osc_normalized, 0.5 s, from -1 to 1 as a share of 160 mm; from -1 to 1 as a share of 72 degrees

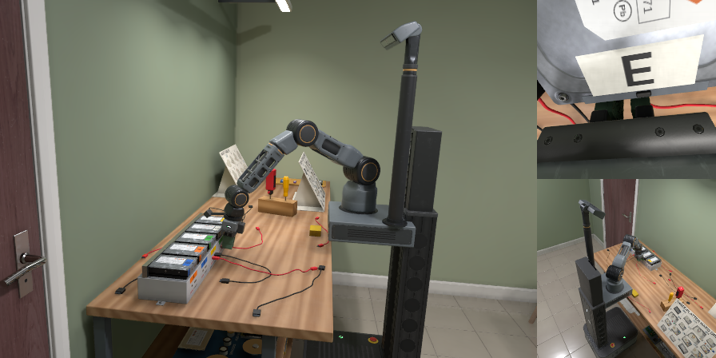R 546 260 49, 16 0 -99, 0 -100 0, 12. Base. Camera 218 1671 598, 13 -97 -20, -99 -14 3

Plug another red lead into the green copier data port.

[0.036, 0.000, 0.002, 0.000, 0.000, 0.000, 1.00, 0.000, 0.000, 0.000]
